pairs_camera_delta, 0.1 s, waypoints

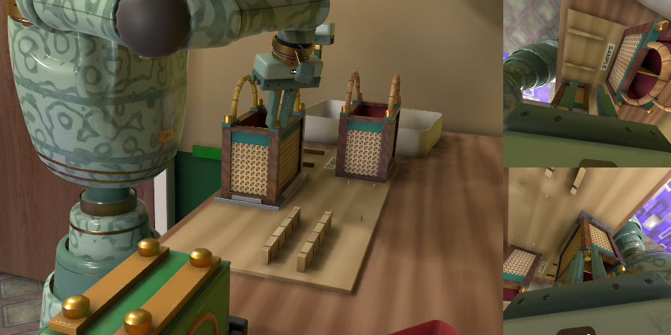R 46 -86 1014, -15 82 55, -90 11 -42, 15. L 122 -207 1278, -3 95 30, 94 12 -31, 33. Base. Camera 406, 3 -95 -31

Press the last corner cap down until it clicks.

R: position x=+0 y=-2 z=+0 rotation rx=-0.5 ry=+0.0 rz=-0.1 grip=-1 | L: position x=+0 y=+0 z=+0 rotation rx=+0.5 ry=+0.0 rz=+0.1 | base forward=+0 left=+0 turn_left=+0.0
